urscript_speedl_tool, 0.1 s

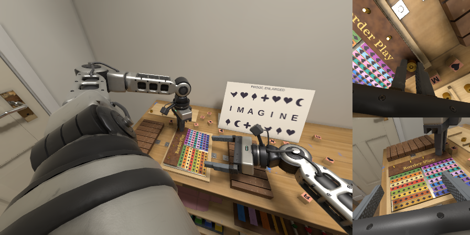R 127 348 258, -85 34 39, 42 0 91, 110. L 21 391 422, 0 100 0, -41 0 91, 17. Base. Head 57 38. Camera 434, 0 62 79, 100 0 0

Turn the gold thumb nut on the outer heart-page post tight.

speedl(in_tool([0.000, 0.000, 0.000, 0.00, 0.00, 0.00]), a=5) # right
rq_move(0) # right
speedl(in_tool([0.000, 0.000, 0.000, 0.01, -0.01, 0.04]), a=5) # left
rq_move(193) # left
set_base([0.000, 0.000, 0.00])
set_head([0.00, 0.00])
